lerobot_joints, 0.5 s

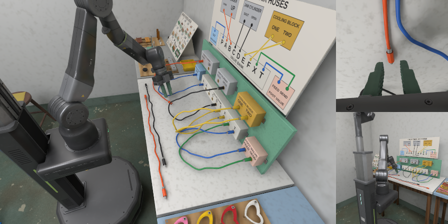R joints -31 40 96 -33 53 123, 536 106 855, 17 -41 -90, 94 35 1, 25. Torso joints 380. Base. Camera 278 -635 1439, 24 70 -68, 94 -33 0
{"j1.pos": -30.7, "j2.pos": 39.7, "j3.pos": 96.0, "j4.pos": -33.0, "j5.pos": 53.4, "j6.pos": 122.7, "grip.pos": 22, "t1.pos": 380.1, "forward.pos": 0.0, "left.pos": 0.0, "turn_left.pos": 0.0}

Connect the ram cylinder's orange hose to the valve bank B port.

{"j1.pos": -28.6, "j2.pos": 42.7, "j3.pos": 97.4, "j4.pos": -34.6, "j5.pos": 49.1, "j6.pos": 123.1, "grip.pos": 22, "t1.pos": 380.1, "forward.pos": 0.2, "left.pos": 0.0, "turn_left.pos": 0.0}
